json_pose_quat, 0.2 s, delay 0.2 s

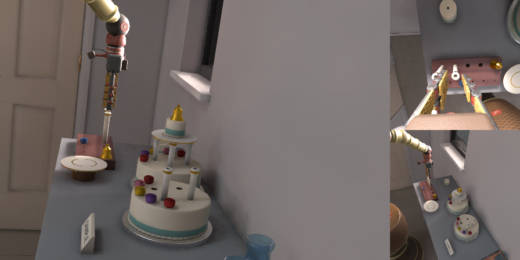R 609 104 184, 0 0 -100, -38 -92 0, 34. Base. Camera -105 -1398 509, 58 78 -22, 81 -56 15
{"arm": {"position": [0.609, 0.104, 0.184], "rotation": [0.002, 0.981, -0.195, 0.001], "gripper": 0.034}, "base": [0.000, 0.000, 0.000]}

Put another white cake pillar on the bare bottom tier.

{"arm": {"position": [0.606, 0.103, 0.164]}}
